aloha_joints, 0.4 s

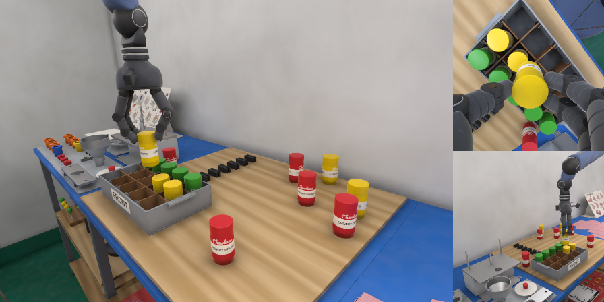R joints 123 16 -107 124 -66 23 53, 550 53 219, -1 -1 -100, -82 57 0, 36, tips 0 -30 176, 15 29 178, -15 29 178. Torso joints 623. Base. Camera 373 -635 388, 49 81 -32, 85 -53 -5
[2.149, 0.276, -1.870, 2.164, -1.156, 0.394, 0.922, 0.24, 0.000, -0.030, 0.176, 0.015, 0.029, 0.178, -0.015, 0.029, 0.178, 0.623, 0.000, 0.000, 0.000]

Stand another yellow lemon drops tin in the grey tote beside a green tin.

[2.120, 0.212, -1.869, 2.123, -1.141, 0.364, 0.947, 0.14, 0.000, -0.016, 0.172, 0.015, 0.019, 0.175, -0.015, 0.018, 0.175, 0.622, 0.000, 0.000, 0.000]
